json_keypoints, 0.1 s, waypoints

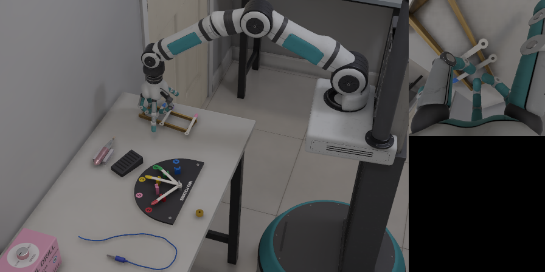R 733 13 832, 0 0 -100, 100 -9 0, 18, tips 0 -17 133, 113 -37 129, 10 14 133, -10 14 132, -112 -37 129. Base. Camera 118 1764 2300, 18 -74 -65, -97 -24 0
{"arm": {"points": [733.2, 12.9, 952.4, 714.1, 14.3, 832.5, 752.2, 10.8, 832.4], "thumb": [0.0, -17.1, 132.5], "index": [112.9, -36.7, 129.0], "middle": [10.2, 14.1, 132.7], "ring": [-9.6, 13.9, 132.3], "little": [-112.5, -36.9, 128.9]}, "base": [0.0, 0.0, 0.000]}

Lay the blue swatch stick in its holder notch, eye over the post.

{"arm": {"points": [732.2, 13.0, 934.6, 713.0, 14.3, 814.6, 751.9, 11.1, 814.6], "thumb": [0.0, -17.7, 132.5], "index": [113.0, -37.2, 129.0], "middle": [10.3, 14.2, 132.6], "ring": [-9.6, 14.0, 132.2], "little": [-112.2, -36.0, 129.1]}, "base": [-0.1, 0.0, 0.000]}
